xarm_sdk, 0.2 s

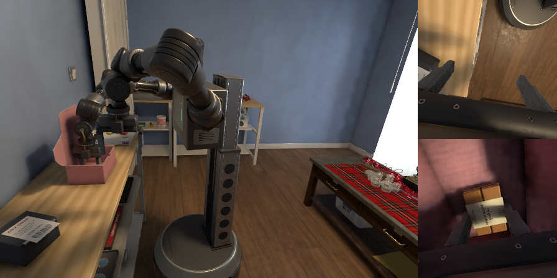R 544 32 34, 0 0 -100, -99 17 0, 55. L 391 322 243, 0 0 -100, -98 18 0, 110. Base. Camera 353 1072 569, -31 -88 -36, -95 32 5
right.set_servo_cartesian([543.5, 31.6, 33.5, 179.9, -0.1, -99.8])
right.set_gripper_position(425)
left.set_servo_cartesian([390.5, 322.1, 243.0, -180.0, 0.2, -100.1])
left.set_gripper_position(850)
base.move(0.0, 0.0, 0.0)

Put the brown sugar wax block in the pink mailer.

right.set_servo_cartesian([542.7, 31.8, 21.3, 180.0, -0.1, -99.8])
right.set_gripper_position(350)
left.set_servo_cartesian([390.1, 322.8, 242.9, -179.9, 0.1, -100.1])
